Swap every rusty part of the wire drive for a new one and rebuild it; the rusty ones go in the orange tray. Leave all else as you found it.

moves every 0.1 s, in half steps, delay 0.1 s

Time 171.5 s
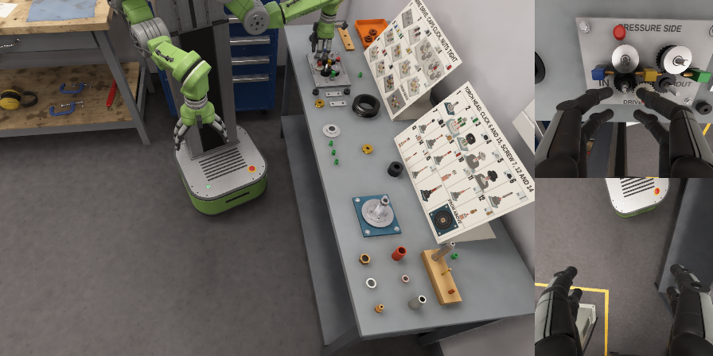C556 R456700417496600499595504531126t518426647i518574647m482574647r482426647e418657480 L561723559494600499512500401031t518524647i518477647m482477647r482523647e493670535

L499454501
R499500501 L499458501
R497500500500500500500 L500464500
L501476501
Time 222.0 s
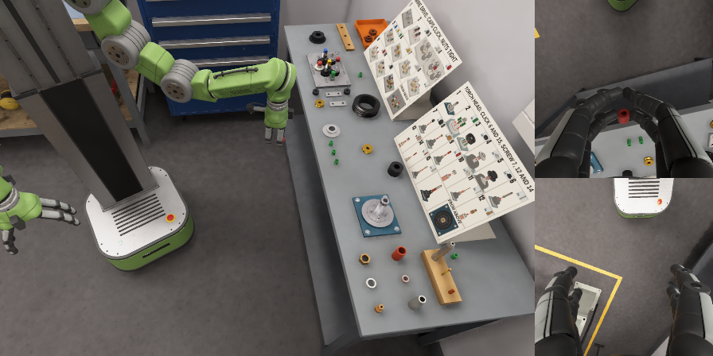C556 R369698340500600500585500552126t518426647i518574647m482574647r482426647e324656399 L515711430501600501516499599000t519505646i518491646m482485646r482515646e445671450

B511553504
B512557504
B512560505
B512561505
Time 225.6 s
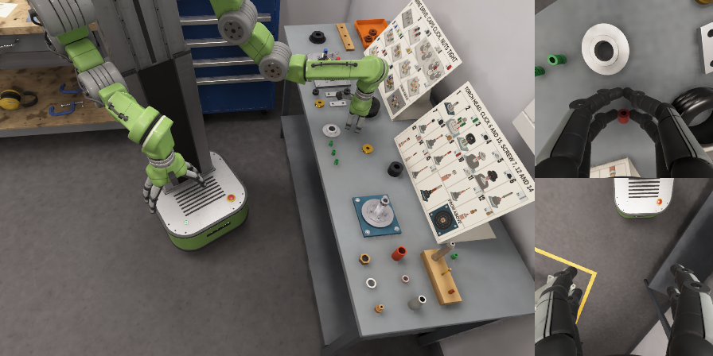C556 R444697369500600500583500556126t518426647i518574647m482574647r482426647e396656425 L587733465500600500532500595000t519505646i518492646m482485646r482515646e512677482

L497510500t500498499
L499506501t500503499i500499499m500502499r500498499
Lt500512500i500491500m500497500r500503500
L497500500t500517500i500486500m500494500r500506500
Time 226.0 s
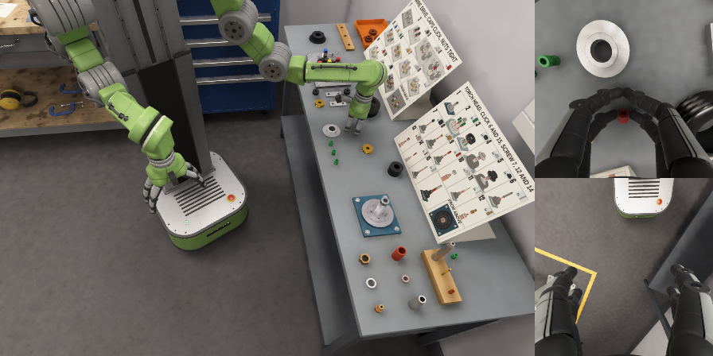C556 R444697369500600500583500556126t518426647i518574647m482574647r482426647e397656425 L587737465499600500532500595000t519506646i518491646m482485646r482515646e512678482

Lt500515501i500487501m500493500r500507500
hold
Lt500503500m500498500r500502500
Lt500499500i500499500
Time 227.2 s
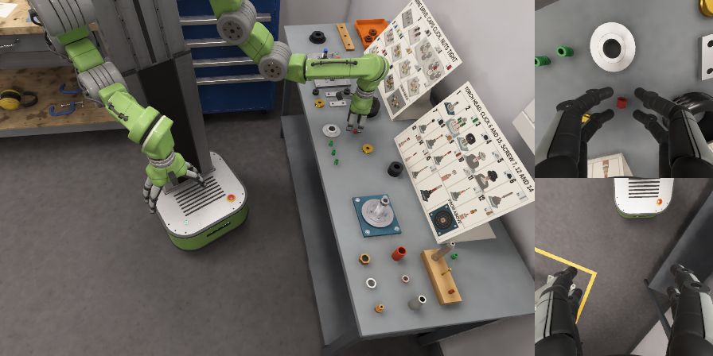C556 R444697369500600500583500556126t518426647i518574647m482574647r482426647e397656425 L587729464500600500514500599028t519522647i518478646m482478646r482522646e512676481

L504492486500406500500
L505496488500406500500
L505498488499404499500
L506498489499404499500e507494496
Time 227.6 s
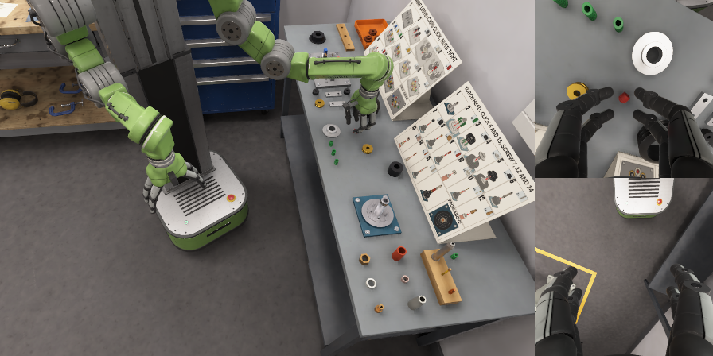C556 R444697369500600500583500556126t518426647i518574647m482574647r482426647e397656425 L588727461500600501447500585028t519522647i518478646m482478646r482522646e514673480

L509498492499406499500e510494496
L510498496500406500500e513490496
L511496498500404500500e516488497
L513498499499404499500
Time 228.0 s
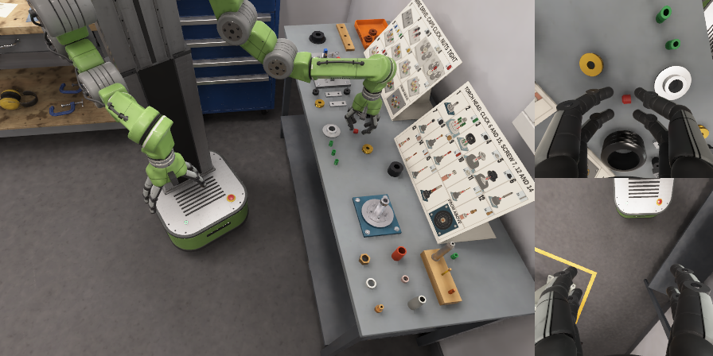C556 R444697369500600500583500556126t518426647i518574647m482574647r482426647e397656425 L591727459500600501405500531028t519522647i518478646m482478646r482522646e516672479

L513496502499406499500
L512496505499406499500
L511498506499406499500
L510498508499406499500
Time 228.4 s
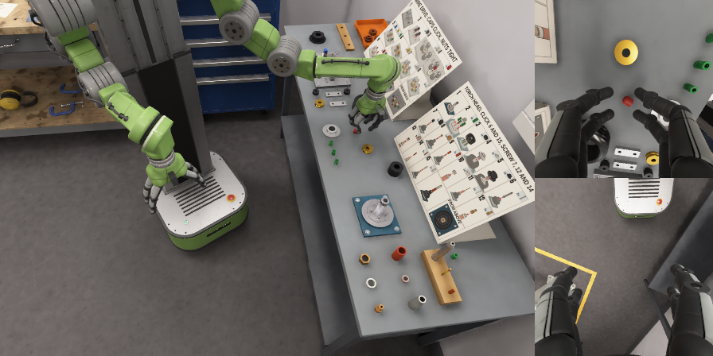C556 R444697369500600500583500556126t518426647i518574647m482574647r482426647e396656425 L594727459500600500407500463028t519522647i518478646m482478646r482522646e519669478

L507498510500404500500
L505496512500404500500
L504496510500426500500
L500498506500464500500
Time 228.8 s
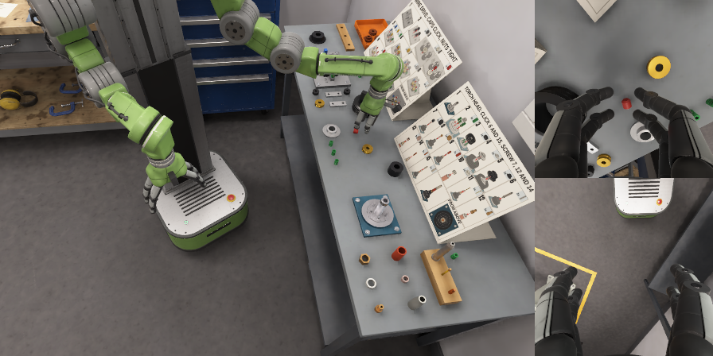C556 R444697369500600500583500556126t518426647i518574647m482574647r482426647e396656425 L596727461500600500453500412028t519522647i518478646m482478646r482522646e521666479

hold
hold
hold
L494508500499498499500
L490518498
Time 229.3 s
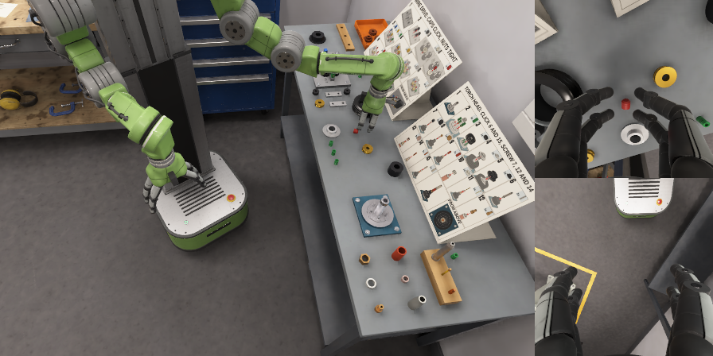C556 R444697369500600500583500556126t518426647i518574647m482574647r482426647e396656425 L596727462500600500468500405028t519522647i518478646m482478646r482522646e521666479

L489524499500498500500
L490524498501498499500
L493524498
L496520498
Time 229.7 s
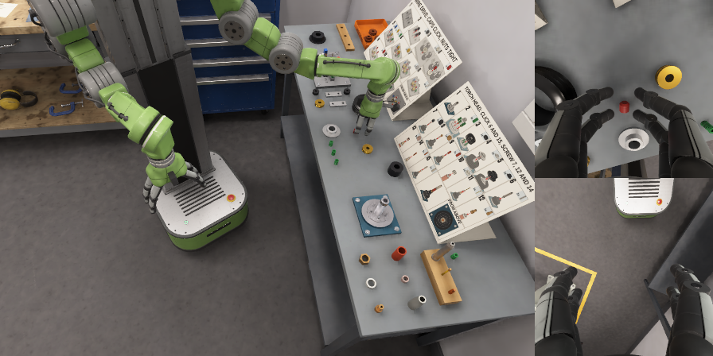C556 R444697369500600500583500556126t518426647i518574647m482574647r482426647e396656425 L595732461500600500470500405028t519522647i518478646m482478646r482522646e520667479

L497516500
L497512500
L499506501
hold
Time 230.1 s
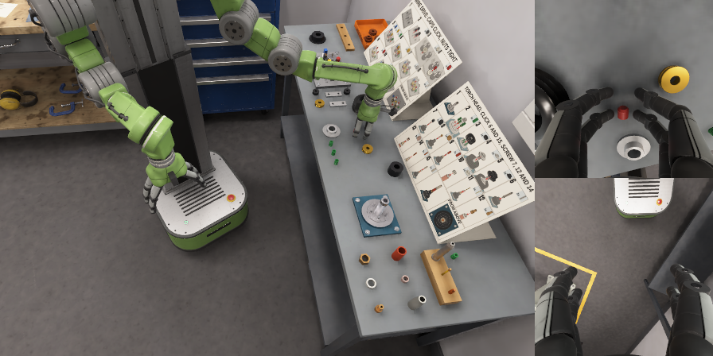C556 R444697369500600500583500556126t518426647i518574647m482574647r482426647e397656425 L595736461501600500470500405028t519522647i518478646m482478646r482522646e519668479

hold
Lt500497500i500502500m500502500r500498500
Lt500495500i500505500m500504500r500496500
Lt500495500r500496500
Lt500495500i500505500m500504500r500496500
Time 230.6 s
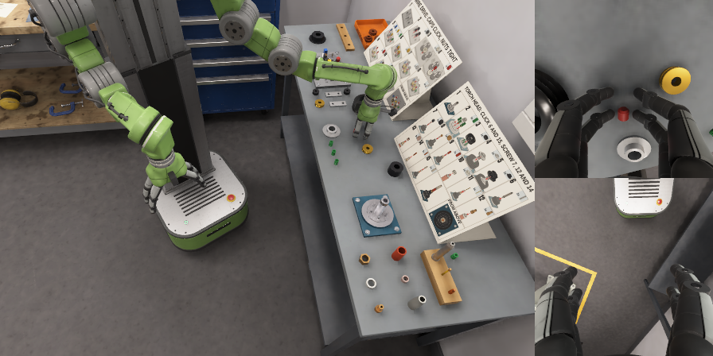C556 R444697369500600500583500556126t518426647i518574647m482574647r482426647e396656425 L595737461501600500470500405024t519519647i518479646m482479646r482520646e519668479

Lt500495500i500505500m500504500r500496500
Lt500495500i500505500m500504500r500496500
Lt500495500i500505500m500504500r500496500
Lt500495500i500505500m500504500r500496500
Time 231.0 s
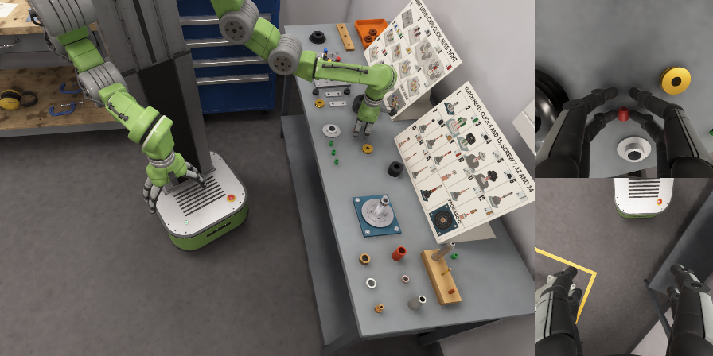C556 R444697369500600500583500556126t518426647i518574647m482574647r482426647e397656425 L595737461501600500470500405012t519513647i518485647m482484646r482516646e519668479

Lt500495500i500505500m500499500r500501500
Lt500495500i500505500m500499500r500501500
Lt500495500i500505500
Lt500497500i500505500
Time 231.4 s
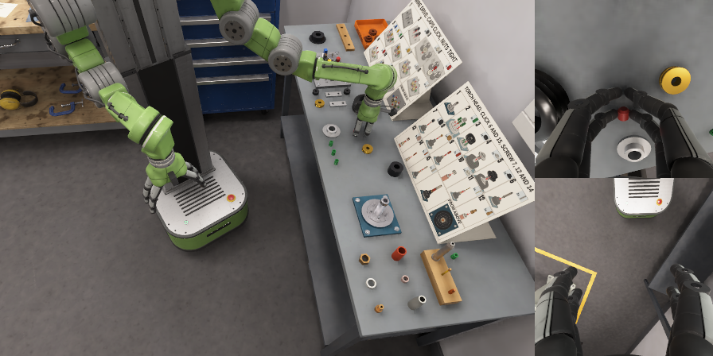C556 R444697369500600500583500556126t518426647i518574647m482574647r482426647e397656425 L595737461501600500470500405000t519506647i518491647m482484647r482516647e519668479

Lt500498499i500503499m500504499r500496499
Lt500496498i500506497m500507498r500493498
Lm500507498r500493498
hold
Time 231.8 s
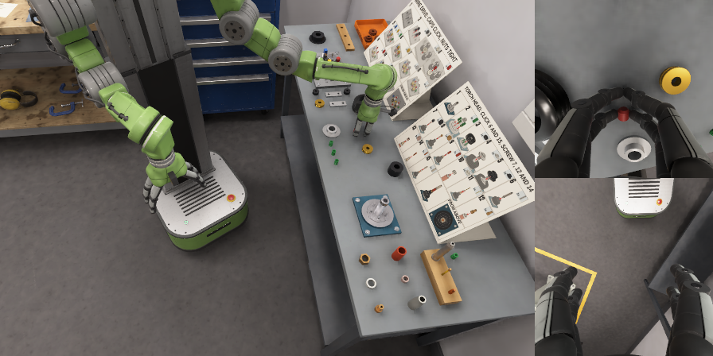C556 R444697369500600500583500556126t518426647i518574647m482574647r482426647e397656425 L595737461501600500470500405000t519505647i518492647m482485647r482515647e519668479

hold
L496486501499500499500
L496474501497498494500e487510504
L497474503497496481500e463526509
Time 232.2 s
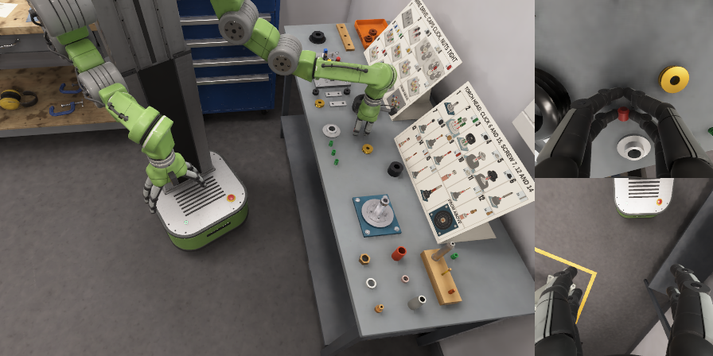C556 R444697369500600500583500556126t518426647i518574647m482574647r482426647e396656425 L595735461502600500470500405000t519505647i518493646m482485646r482514646e519669479

L494480503495496470500e437542514
L494486503492496459500
L496490504490494453500t500497498
L496492504490494450500
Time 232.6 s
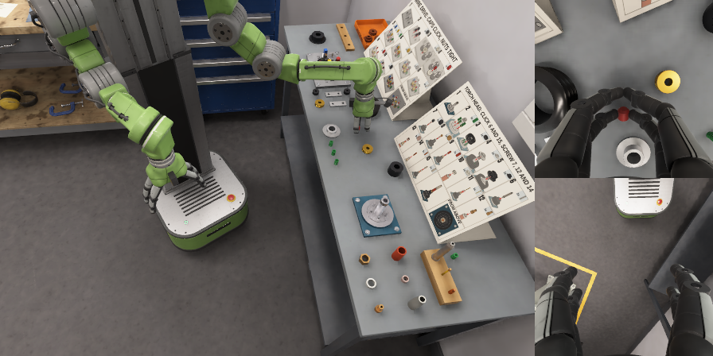C556 R444697369500600500583500556126t518426647i518574647m482574647r482426647e397656425 L595731461525597496474503404000t519505647i518493646m482485646r482514646e507676482

L496492504490494450500i500504498
L496494504490494450500
L496496504489494448500
L496496504489496448500
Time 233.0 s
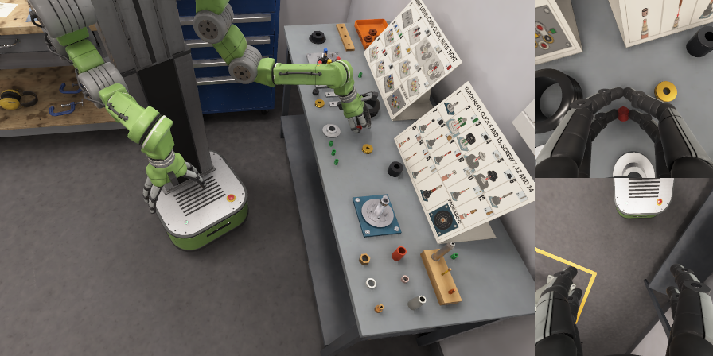C556 R444697369500600500583500556126t518426647i518574647m482574647r482426647e397656425 L595729462557581491479504402000t519505646i518493646m482485646r482514646e487685487

L497496505487496450500
L497498505487496450500
L498502504487496453500
L497506503491498463500t500498499
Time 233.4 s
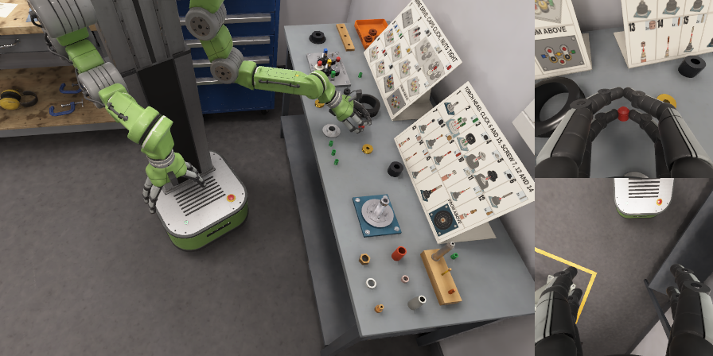C556 R444697369500600500583500556126t518426647i518574647m482574647r482426647e397656425 L596728463582556487484502401000t519505646i518492646m482485646r482514646e472689491

L499510501493500474500
L499514501
L499516501
L499512501500500497500
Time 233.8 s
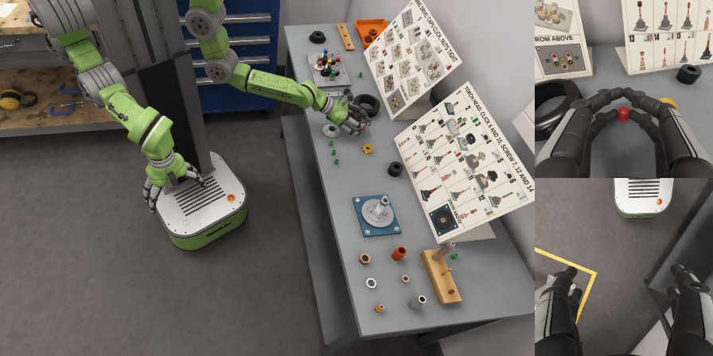C556 R444697368500600500583500556126t518426647i518574647m482574647r482426647e397656425 L596730463589542485484500401000t519505646i518493646m482485646r482514646e467690492

L497512503
L497508503t500503500i500499500m500503499r500498499
L499504501t500511501i500490501m500497500r500503500
Lt500517500i500485500m500493500r500507500
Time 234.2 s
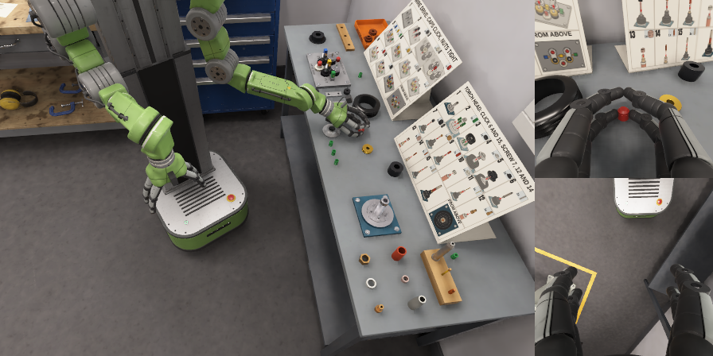C556 R444697369500600500583500556126t518426647i518574647m482574647r482426647e397656425 L596733463590541486484500401000t519507646i518492646m482485646r482515647e467690492

Li500486500m500493500r500507500
hold
hold
Li500499500
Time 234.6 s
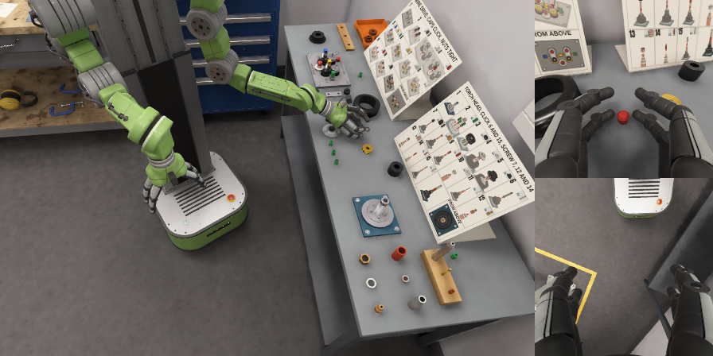C556 R444697369500600500583500556126t518426647i518574647m482574647r482426647e397656425 L596733463590542486484500401029t519523646i518478646m482478647r482522647e467690492

Lt500499500
Li500501500
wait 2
L499486501
L499472501501500504500
L499458501503498519500
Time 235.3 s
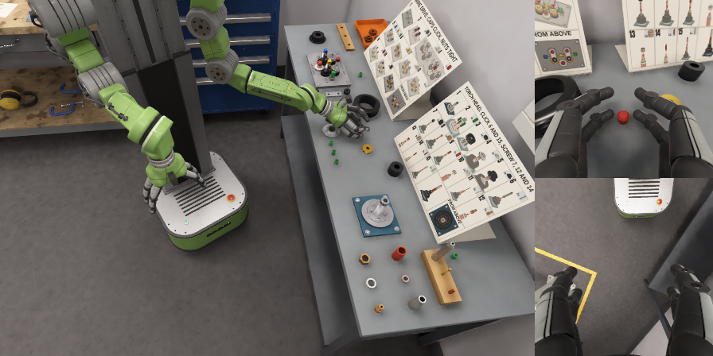C556 R444697369500600500583500556126t518426647i518574647m482574647r482426647e397656425 L596732463590542486484500401028t519522646i518478646m482478647r482522647e467690492

L500452500504498534500
L501446499506500546500
L502448496507500550500t500502500i500498500m500498500r500502500
L501464486506500548500
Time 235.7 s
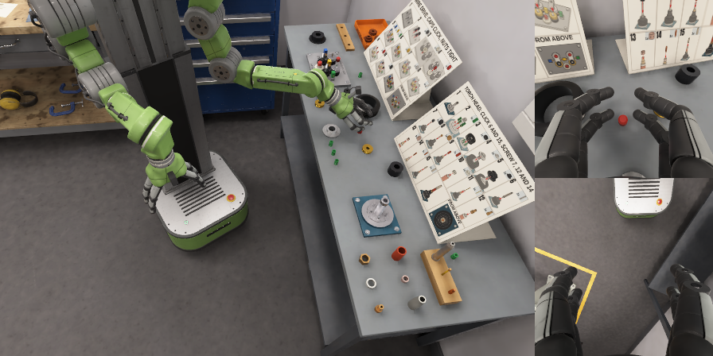C556 R444697369500600500583500556126t518426647i518574647m482574647r482426647e397656425 L596724463579560488485500401028t519522646i518478646m482478647r482522647e472688491

L500484470505498547500
L501496453505494557500
L501498438506492570500
L502496431508492578500
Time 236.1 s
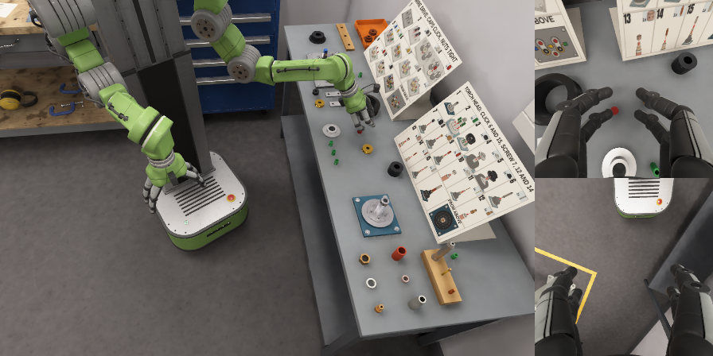C556 R444697369500600500583500556126t518426647i518574647m482574647r482426647e397656425 L595720457553584492487498401032t519524646i518476646m482476647r482524647e490682485

L502500434510492577500
L501514448508492560500
L498530467506494540500
L495532486502498520500
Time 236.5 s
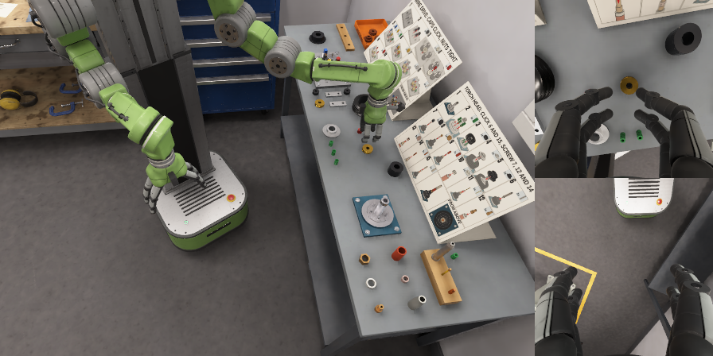C556 R444697368500600500583500556126t518426647i518574647m482574647r482426647e397656425 L595723444505600499494499400032t519524646i518476646m482476647r482524647e519664472

L496520496
L496510501
hold
L497500500500500500500
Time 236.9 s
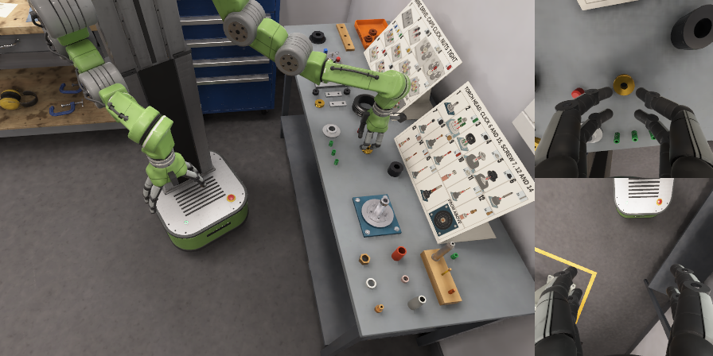C556 R444697369500600500583500556126t518426647i518574647m482574647r482426647e396656425 L594728442496600500495500400032t519524646i518476646m482476647r482524647e525661470

hold
hold
hold
L494508503
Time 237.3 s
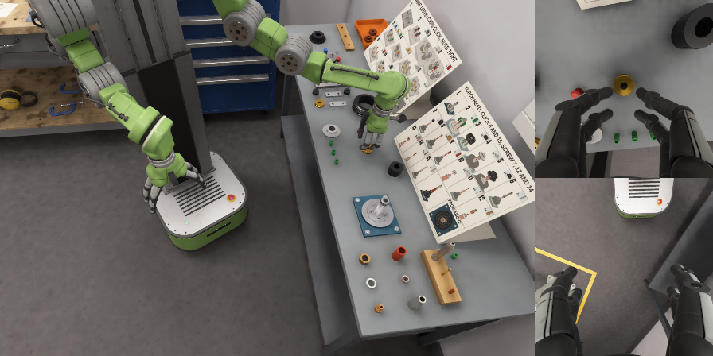C556 R444697369500600500583500556126t518426647i518574647m482574647r482426647e397656425 L595729442496600500495500400032t519524646i518476646m482476647r482524647e525661470

L493518504
L494522503
L496520501
L497516500500500497500
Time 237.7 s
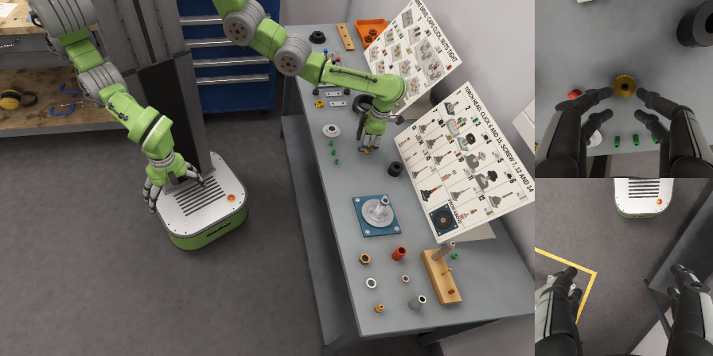C556 R444697369500600500583500556126t518426647i518574647m482574647r482426647e397656425 L594732442496600500495500400032t519524646i518476646m482476647r482524647e525662470

L497512500
hold
hold
Lt500498500i500502500m500503500r500497500
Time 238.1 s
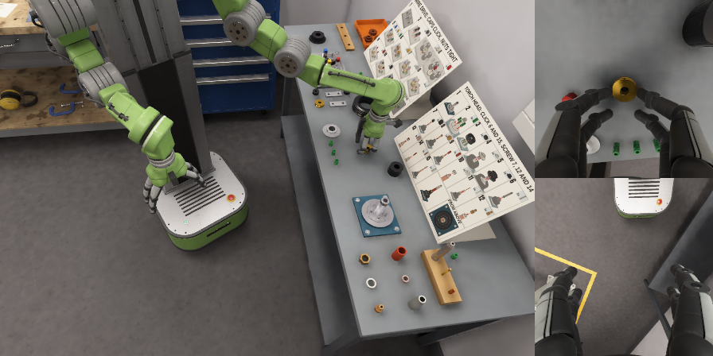C556 R444697369500600500583500556126t518426647i518574647m482574647r482426647e397656425 L594735442497600500495500400032t519524646i518476646m482476647r482524647e524663470

Lt500493500i500508500m500505500r500495500
Lt500490500i500510500m500505500r500495500
Lt500502500i500499500m500505500r500495500
L497502500m500505500r500495500
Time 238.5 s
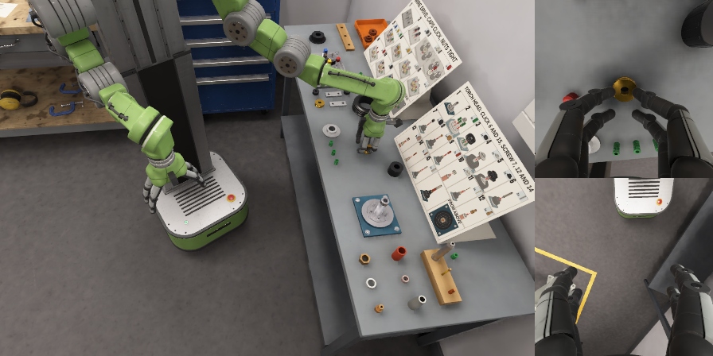C556 R444697369500600500583500556126t518426647i518574647m482574647r482426647e397656425 L594734442497600500495500400021t519517647i518481647m482480647r482520647e524663470

Li500496500m500505500r500495500
Lt500491498i500510497m500507497r500493497
Lt500483496i500520494m500515493r500485493
Lt500478493i500527489m500521489r500479489
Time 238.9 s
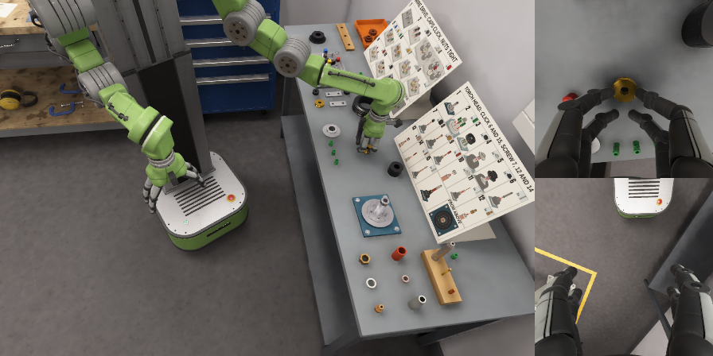C556 R444697369500600500583500556126t518426647i518574647m482574647r482426647e397656425 L594735442497600500495500400021t519519646i518482646m482487645r482513645e524663470

Lt500482493m500516492r500484492
Lm500511495r500489495
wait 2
L496498501
L496490501
L497478503
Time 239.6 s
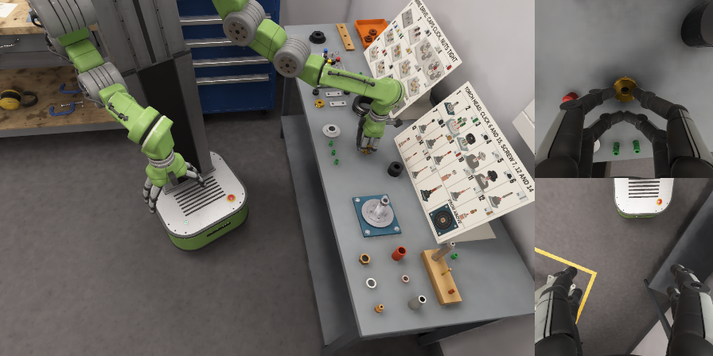C556 R444697369500600500583500556126t518426647i518574647m482574647r482426647e397656425 L594734442497600500495500400020t519518646i518482646m482494642r482506642e524663470

L499462501
L497444503
L494430508
L487438536
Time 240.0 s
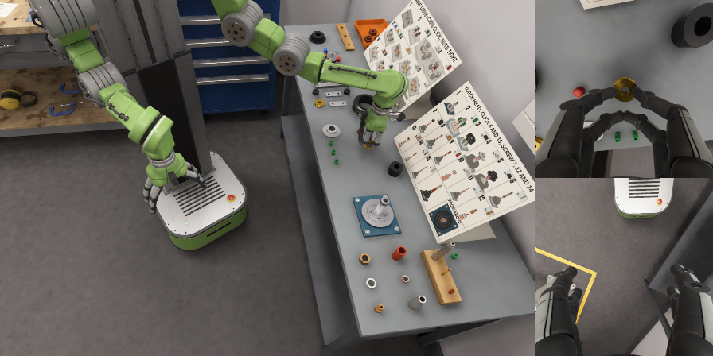C556 R444697369500600500583500556126t518426647i518574647m482574647r482426647e397656425 L594726443497600500495500400020t519518646i518482646m482494642r482506642e523662470

L481452568499498501500
L474470596500496503500
L469482609501494501500
L467490613501494501500
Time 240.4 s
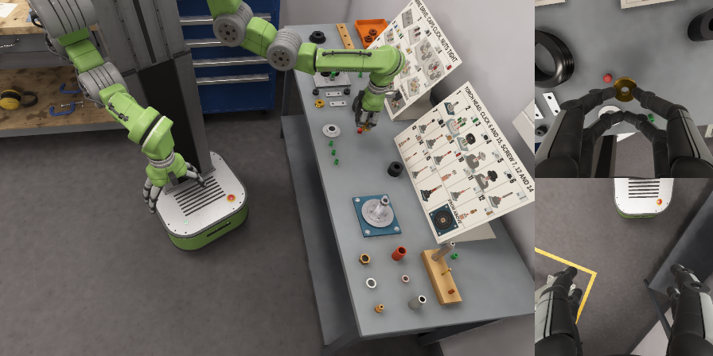C556 R444697369500600500583500556126t518426647i518574647m482574647r482426647e397656425 L590717458497600500497500400020t519518646i518482646m482494642r482506642e518662477

L468492612501496501500
L468492612501496501500
L468490612501496501500
L468490612501496501500
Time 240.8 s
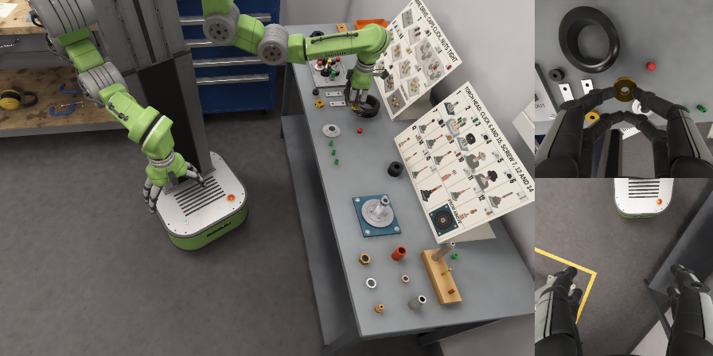C556 R444697369500600500583500556126t518426647i518574647m482574647r482426647e397656425 L583716481497600499501499400020t519518646i518482646m482494642r482506642e510665487

L467490613501494501500
L468490612501494501500
L468490612
L468490612500496500500
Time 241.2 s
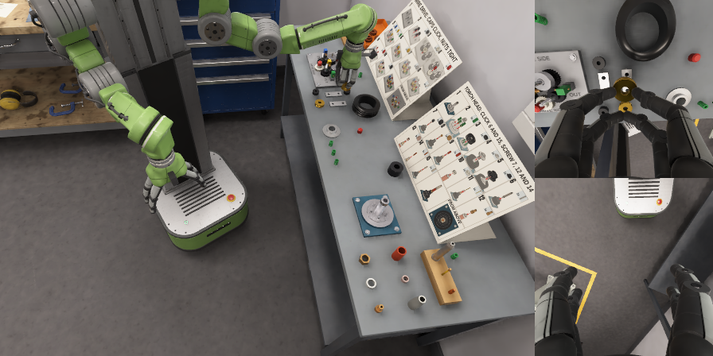C556 R444697369500600500583500556126t518426647i518574647m482574647r482426647e397656425 L577714504497600499504499400020t519518646i518482646m482494642r482506642e504666495

L467490610500494500500
L469490609503494500500
L467492610503496500500
L467490610503496500500
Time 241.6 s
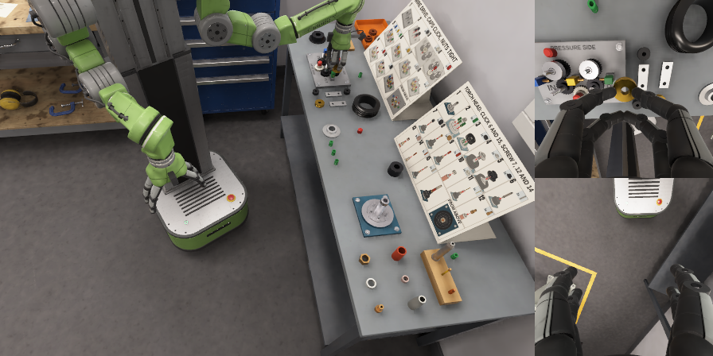C556 R444697369500600500583500556126t518426647i518574647m482574647r482426647e397656425 L571712528497600499508499400020t519518646i518482646m482494642r482506642e501665502

L469488609500496500500
L470490605500496500500
L472494598503496500500
L476510572503496500500
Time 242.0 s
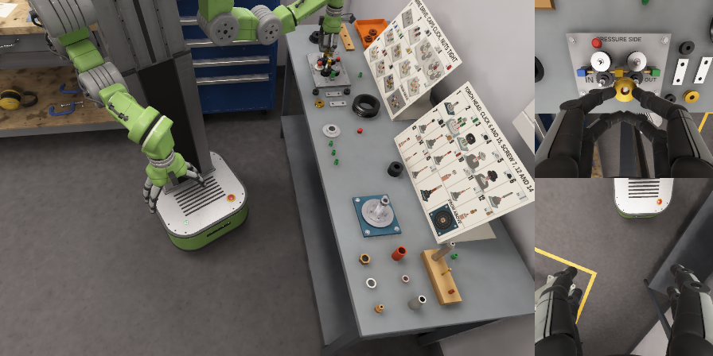C556 R444697369500600500583500556126t518426647i518574647m482574647r482426647e397656425 L564711550497600498511499401020t519518646i518482646m482494642r482506642e502664510

L485526546
L492530521
L497522505
L499512499
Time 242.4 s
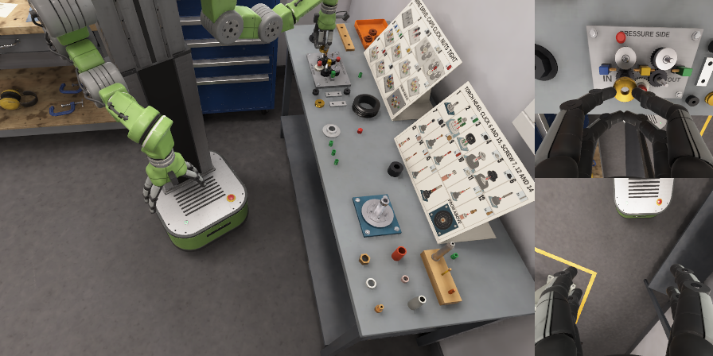C556 R444697369500600500583500556126t518426647i518574647m482574647r482426647e397656425 L562716559496600499512499401020t519518646i518482646m482494642r482506642e502665515

hold
hold
hold
hold
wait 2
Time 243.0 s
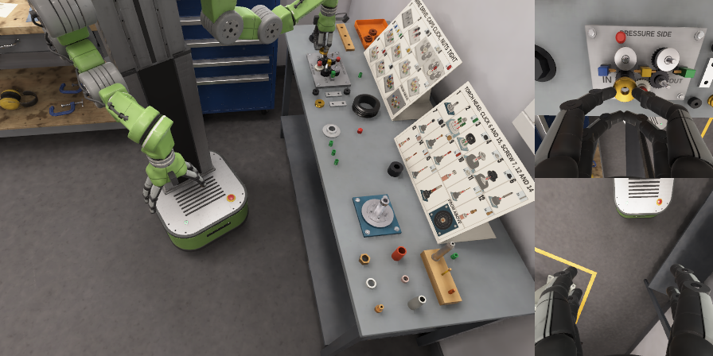C556 R444697369500600500583500556126t518426647i518574647m482574647r482426647e397656425 L562717559497600499512500401020t519518646i518482646m482494642r482506642e502666515

L499500499
L499504499
L499508499
L497510500
L499510501
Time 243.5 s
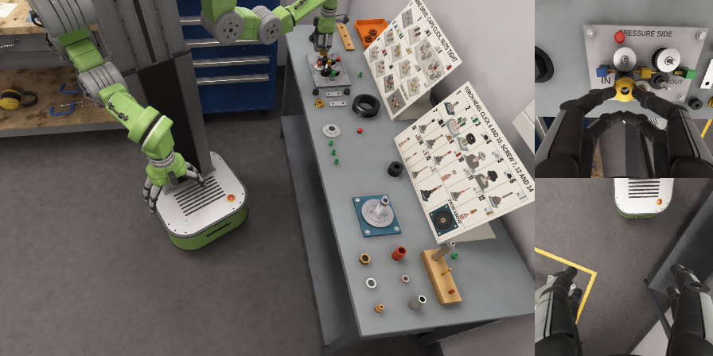C556 R444697369500600500583500556126t518426647i518574647m482574647r482426647e397656425 L562719559497600499512500401020t519518646i518482646m482494642r482506642e502666515

L499510501
L497508500
L497508500
L497508500
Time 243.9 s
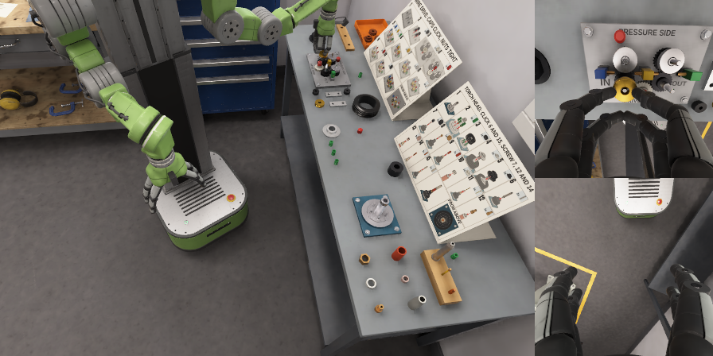C556 R444697369500600500583500556126t518426647i518574647m482574647r482426647e397656425 L562721559496600499512500401020t519518646i518482646m482494642r482506642e502667515

L499510499
L497510500
L499510501
L499510501
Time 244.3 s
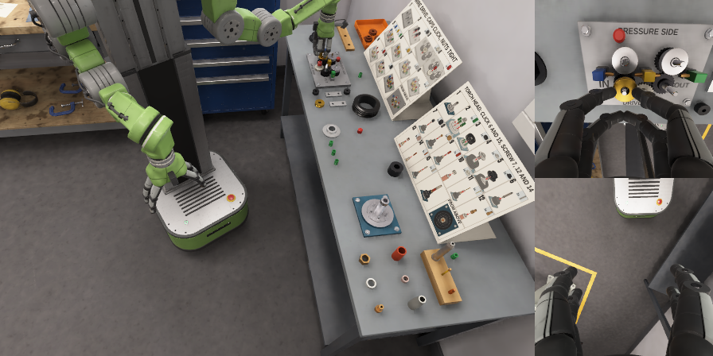C556 R444697369500600500583500556126t518426647i518574647m482574647r482426647e397656425 L562724559497600499512500401020t519518646i518481646m482494642r482506642e502668514

L499510499
L497510500
L497510500
L497506500
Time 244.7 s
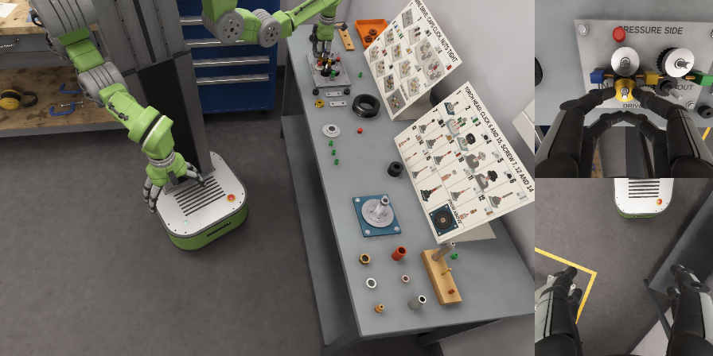C556 R444697369500600500583500556126t518426647i518574647m482574647r482426647e397656425 L562726559497600499512500401020t519518646i518481646m482494642r482506642e502669514

hold
hold
L497504500500500500500
hold
hold
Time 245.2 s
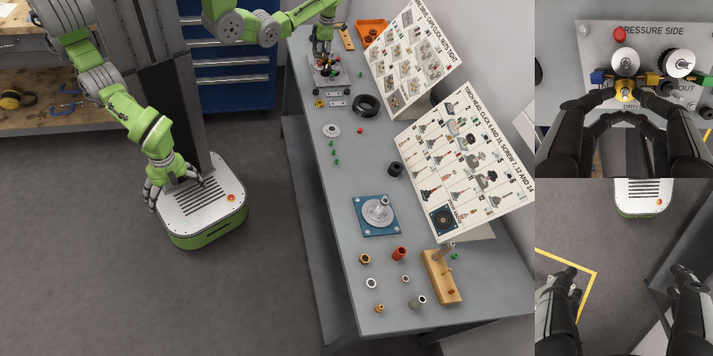C556 R444697369500600500583500556126t518426647i518574647m482574647r482426647e397656425 L562726559497600500512500401020t519518646i518481646m482494642r482506642e502669514

Lt500485494i500523490m500508496r500492496
L499506499t500493497i500513495m500498500r500502500
Lt500502500i500500499m500487504r500513504
Lt500505500i500496500m500483504r500517504
Lt500506501i500495501m500485504
L496502498t500506501i500494501m500492502r500508502
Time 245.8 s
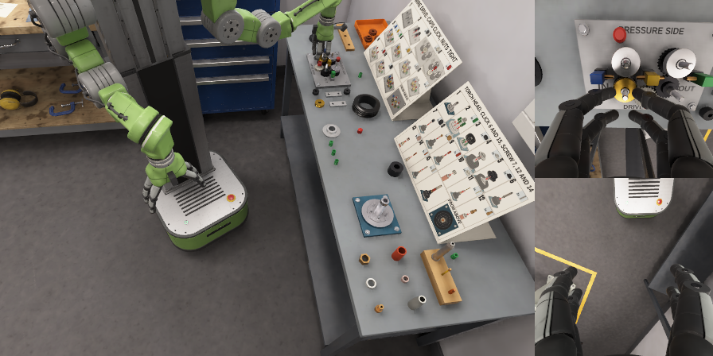C556 R444697369500600500583500556126t518426647i518574647m482574647r482426647e397656425 L562726559497600500512500401022t518519645i518481646m482482645r482518645e502669514

L496490498t500506502i500495501
L496472498t500507501m500498500r500502500
L499448499t500503500i500499500r500501500
L497436494500504500500t500499500i500501500
